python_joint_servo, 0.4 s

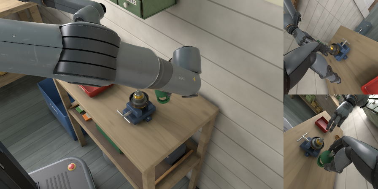R joints 79 54 -118 69 -13 47 56, 586 -170 168, 15 4 -99, -23 97 1, 41, tips 16 17 124, 26 77 125, 6 72 124, -14 43 56. L joints 34 45 -53 101 -122 46 146, 484 10 156, 29 7 -95, -20 98 1, 88, tips 17 6 124, 28 -99 125, 6 -99 125, -13 -40 67. Torso joints 808. Base. Camera 283 -704 788, 26 63 -73, 91 -42 -4
right.servo_j([1.372, 0.947, -2.061, 1.202, -0.221, 0.827, 0.971])
right.gripper.move(0.041)
right.move_thumb(0.016, 0.017, 0.124)
right.move_index(0.026, 0.077, 0.125)
right.move_middle(0.006, 0.072, 0.124)
right.move_ring(-0.014, 0.043, 0.056)
left.servo_j([0.589, 0.790, -0.919, 1.757, -2.131, 0.798, 2.548])
left.gripper.move(0.088)
left.move_thumb(0.017, 0.006, 0.124)
left.move_index(0.028, -0.099, 0.125)
left.move_middle(0.006, -0.099, 0.125)
left.move_ring(-0.013, -0.040, 0.067)
torso.move(0.808)
base.move(0.000, 0.000, 0.000)

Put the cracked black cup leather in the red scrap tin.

right.servo_j([1.135, 0.923, -1.919, 1.100, -0.083, 0.590, 0.875])
right.gripper.move(0.025)
right.move_thumb(0.019, 0.036, 0.120)
right.move_index(0.025, 0.064, 0.122)
right.move_middle(0.006, 0.067, 0.123)
left.servo_j([0.711, 0.491, -0.957, 1.513, -2.238, 0.845, 2.601])
left.move_index(0.028, -0.098, 0.125)
